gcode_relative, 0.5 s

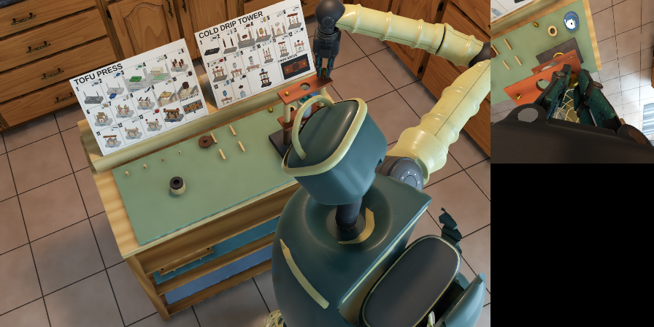R 517 -519 358, 0 1 -100, -84 -55 0, 16. Base. Camera -193 465 1627, 42 -36 -83, -71 -70 -6

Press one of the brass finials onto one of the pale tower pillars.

G91 G1 X-0.3 Y-0.7 Z-14.9 A-0.2 B-0.6 C0.0 S7.5
